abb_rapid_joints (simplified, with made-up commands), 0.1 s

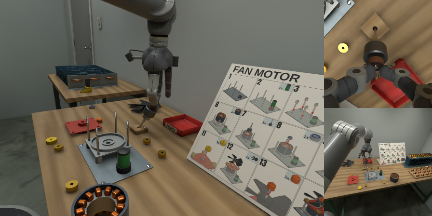R joints 48 49 23 59 -40 89 -92, 630 -402 924, 3 6 -100, 80 60 6, 5, tips 0 -16 173, 30 94 176, 0 13 176, -30 95 176. Torso joints 657. Camera 222 -852 1111, 66 67 -33, 73 -69 5
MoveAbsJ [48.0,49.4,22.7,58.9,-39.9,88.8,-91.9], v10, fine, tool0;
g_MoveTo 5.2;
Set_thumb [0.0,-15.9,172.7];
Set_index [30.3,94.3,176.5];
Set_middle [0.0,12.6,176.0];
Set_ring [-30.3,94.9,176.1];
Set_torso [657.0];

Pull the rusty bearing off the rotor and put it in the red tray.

MoveAbsJ [47.7,51.7,22.3,56.0,-40.2,91.0,-93.2], v150, fine, tool0;
g_MoveTo 0.0;
Set_thumb [0.0,-5.0,167.3];
Set_index [30.3,107.9,169.5];
Set_middle [0.0,-8.0,162.5];
Set_ring [-30.3,107.4,169.6];
